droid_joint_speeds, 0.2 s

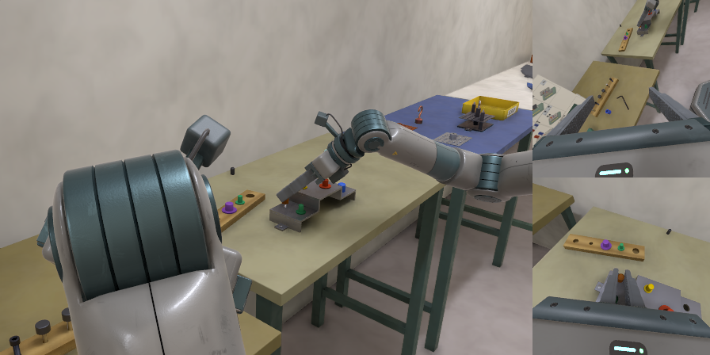R joints 55 31 -51 107 -147 81 42, 759 -137 64, 69 17 -70, 24 -97 -1, 15. L joints -4 66 49 124 -78 88 -33, 460 464 261, 63 -47 -62, -75 -57 -33, 128. Torso joints 624. Base. Camera 103 716 544, 59 -71 -38, -76 -65 2

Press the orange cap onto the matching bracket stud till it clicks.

[-0.06, 0.00, -0.02, -0.03, -0.05, -0.07, 0.00, 1.00, 0.00, 0.00, 0.00, 0.00, 0.00, 0.00, 0.00, 0.00, 0.000, 0.000, 0.000, 0.00]
